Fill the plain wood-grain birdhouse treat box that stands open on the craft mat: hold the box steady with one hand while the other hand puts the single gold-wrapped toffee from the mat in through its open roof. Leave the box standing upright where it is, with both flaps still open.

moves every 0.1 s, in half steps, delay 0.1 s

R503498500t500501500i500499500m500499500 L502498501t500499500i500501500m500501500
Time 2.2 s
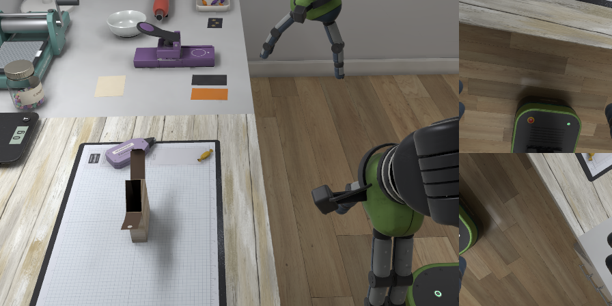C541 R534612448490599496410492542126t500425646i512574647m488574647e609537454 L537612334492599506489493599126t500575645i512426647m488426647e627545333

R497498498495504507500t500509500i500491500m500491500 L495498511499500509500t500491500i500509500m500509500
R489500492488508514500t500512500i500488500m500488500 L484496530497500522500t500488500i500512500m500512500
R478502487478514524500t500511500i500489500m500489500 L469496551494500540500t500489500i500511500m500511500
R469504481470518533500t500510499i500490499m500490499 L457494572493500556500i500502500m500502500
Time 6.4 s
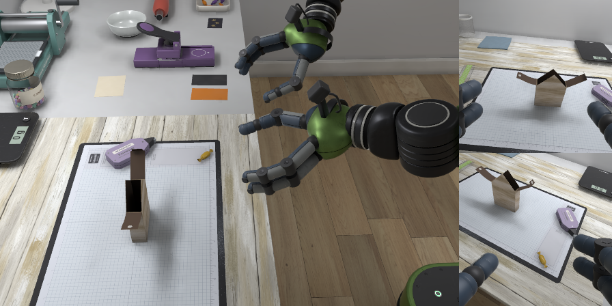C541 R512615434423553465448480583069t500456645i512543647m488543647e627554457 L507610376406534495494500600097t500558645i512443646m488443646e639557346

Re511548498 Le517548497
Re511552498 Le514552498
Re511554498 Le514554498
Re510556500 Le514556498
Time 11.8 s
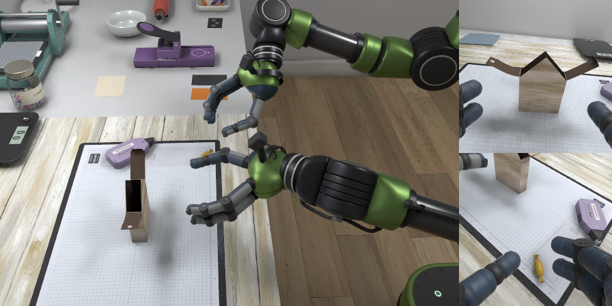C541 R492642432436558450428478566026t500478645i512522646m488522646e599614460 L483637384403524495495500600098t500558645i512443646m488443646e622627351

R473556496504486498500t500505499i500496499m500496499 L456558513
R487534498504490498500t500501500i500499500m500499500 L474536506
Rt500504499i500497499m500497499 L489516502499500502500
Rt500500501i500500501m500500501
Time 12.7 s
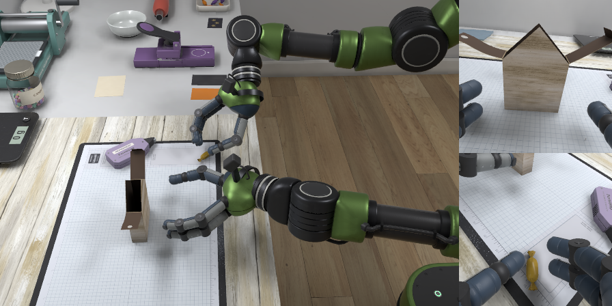C541 R487651432441560446422478559022t500481645i512519647m488519647e592608461 L476647387402521495495501600098t500558645i512443646m488443646e615623353

R502524497502500501500
R504526498
R504522498
R504514498502500504500t500504499i500497499m500497499
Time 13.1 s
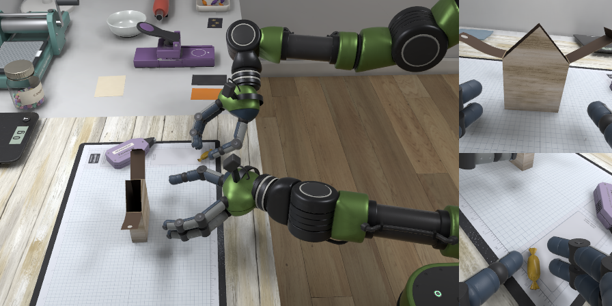C541 R487655432441560446422477559022t500480645i512519647m488519647e592608461 L476647386402521495495501600098t500558645i512443646m488443646e615623353

R504506498505500506500t500503500i500496500m500496500
R506502499510500507500t500502500i500498500m500498500
R504502498511500508500t500504499i500496499m500496499
R504502498513500509500t500508497i500494498m500494498
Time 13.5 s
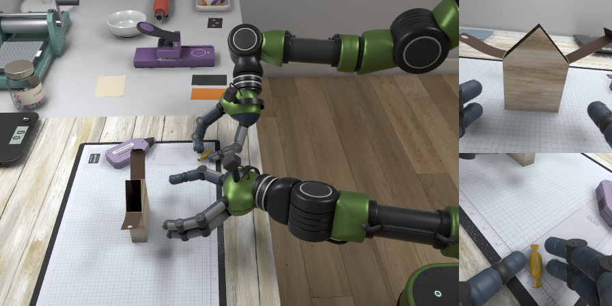C541 R487656431440560447423473558017t500483645i512517647m488517647e594609460 L476647386402521495495501600098t500558645i512443646m488443646e615623353

R503502500512500511500t500509497i500493498m500493498
R503500500510500510500m500494498
Ri500496499m500494498
Rt500503499m500493498
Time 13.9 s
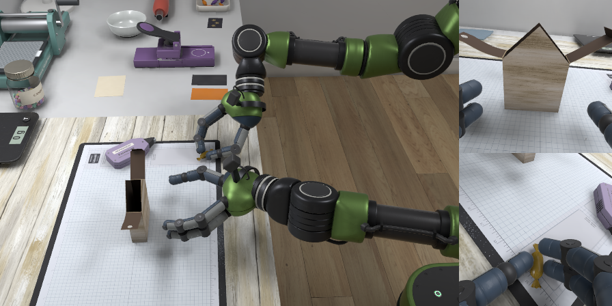C541 R487656431437560451425466556005t500490643i512510645m488514646e596612459 L476647386402521495495501600098t500558645i512443646m488443646e615623353

Rt500501500i500500501m500496499
Rt500498501i500503501m500498500
Rt500499501
Ri500501501
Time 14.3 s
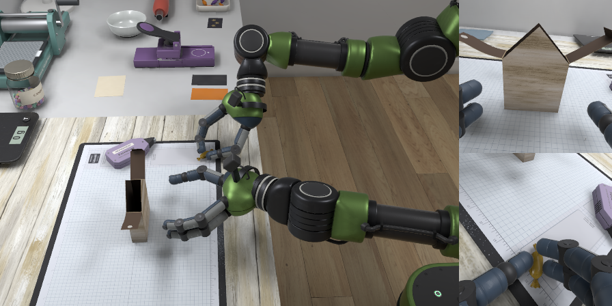C541 R488656432436560451425465556006t500488644i512510645m488513646e596612459 L476647387402521495495501600098t500558645i512443646m488443646e615623353

R504496498
R502492497t500501500
R502486497m500497499
R502474494
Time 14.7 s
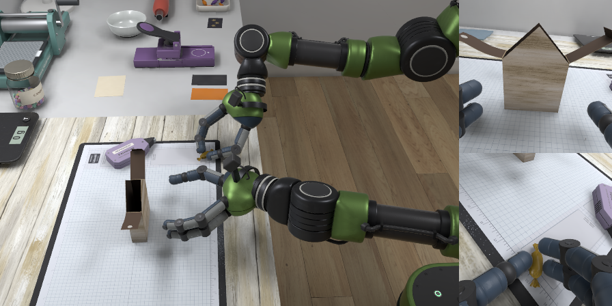C541 R488655431436560451425465556007t500488644i512511646m488513646e596612459 L476647387402521495495501600098t500558645i512443646m488443646e615623353

R501464491
R502458487t500502500
R503460485
R504470488i500499499
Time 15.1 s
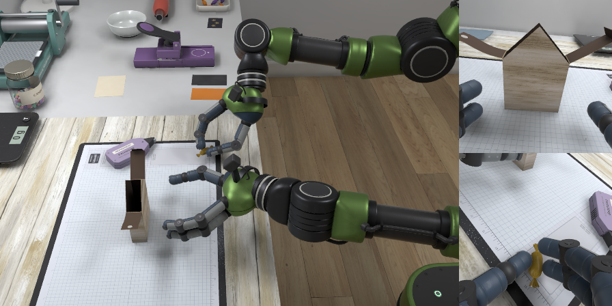C541 R488651430436560452425465556006t500488644i512511646m488513646e596612458 L476647386402521495495501600098t500558645i512443646m488443646e615623353

Rt500502499
Rm500497500
hold
hold
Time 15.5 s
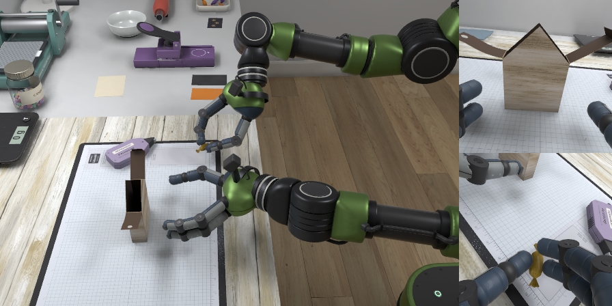C541 R488648429436560452425465556006t500489644i512510645m488513646e597612458 L476647386402521495495501600098t500558645i512443646m488443646e615623353

R503492495506494516500m500496499 L491500499
R506484492513486534500 L480504498502500501500
R508476486521478554500 L466508496
R508466479528470568500 L459510496502498501500
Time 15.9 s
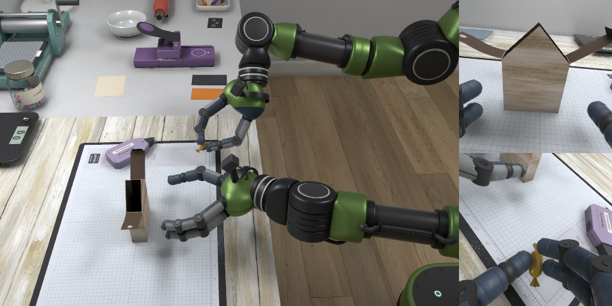C541 R488647428433555451426457552005t500489644i512510645m488513647e600615457 L474648386402521495495500600098t500558645i512443646m488443646e612621353

R507460473533464575500 L455512495
R504456466536460577500 L456512496t500495500i500505500m500505500e435452508
R499454463540456575500 L463510496i500506500m500506500
R495452458542454573500 L472508498t500495500i500506500m500506500
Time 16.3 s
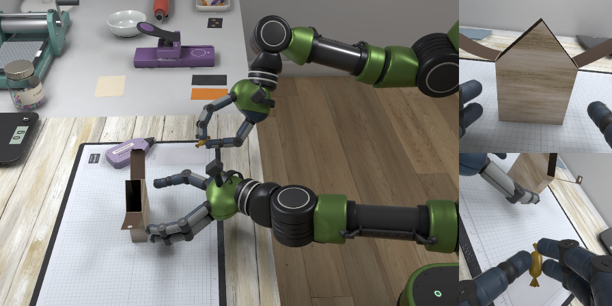C541 R488641424425537445442424529005t500489644i512510645m488513647e606621455 L467650386402520495494500600093t500556645i512445646m488445646e603614354

R491450454543452572500 L482502497t500495500i500506500m500506500
R488452455544450570500 Lt500495500i500506500m500506500
R485454452548448568500 Lt500494500i500506500m500506500
R480456452549448566500 Lt500495500i500506500m500506500
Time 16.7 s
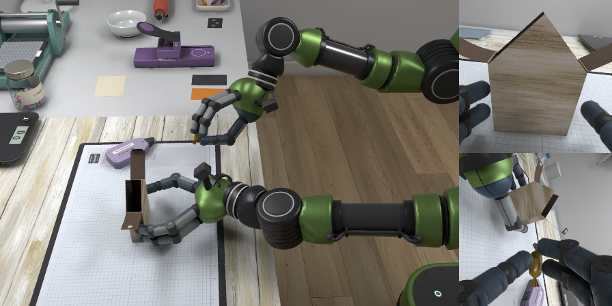C541 R486634418429523433471404498005t500489644i512510645m488513647e606621453 L464651386402521494494500600080t500550645i512452646m488452646e600611355

R474458450551446563500 Lt500495500i500506500m500506500
R471462450552446561500t500503499i500499500 Lt500495500i500506500m500506500
R467464450552446561500 Lt500498500i500502500m500502500
R466470451553446560500t500504499m500496498 Lt500494500i500504500m500504500
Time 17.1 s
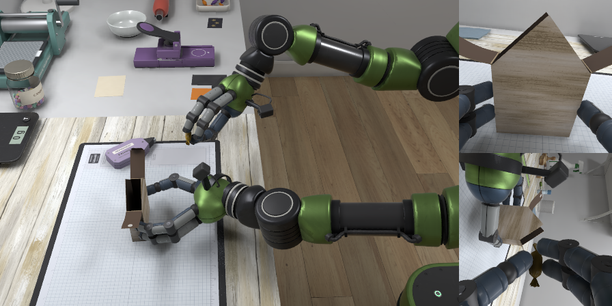C541 R483627410443521420509405469005t500489644i512509645m488513647e600616450 L463651386402521495494500600073t500547645i512457646m488457646e600611355

R462474454555446558500i500498500m500495498 Lt500489500i500507500m500507500
R461478455556446556500t500505498i500498499m500494497 L504498501t500488499
R458482458556446556500t500506497i500497499m500493497 Li500509500m500509500
R456488462556446556500m500492497
